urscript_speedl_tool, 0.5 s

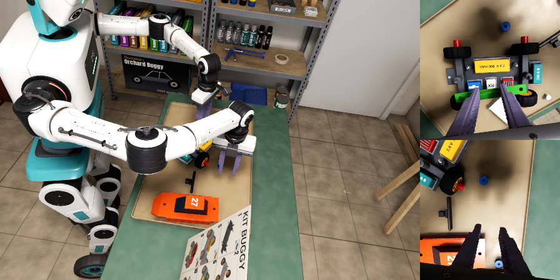R 134 781 614, 0 100 0, 98 0 -22, 35. L 44 772 841, -1 100 0, -52 0 -85, 39. Base. Camera 901, 7 72 69, 100 -9 0

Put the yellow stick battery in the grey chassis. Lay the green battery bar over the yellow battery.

speedl(in_tool([-0.084, 0.049, 0.015, 0.00, 0.00, -0.17]), a=5) # right
rq_move(186) # right
speedl(in_tool([0.070, 0.018, 0.077, 0.00, 0.00, 0.16]), a=5) # left
rq_move(254) # left
set_base([0.000, 0.000, 0.000])
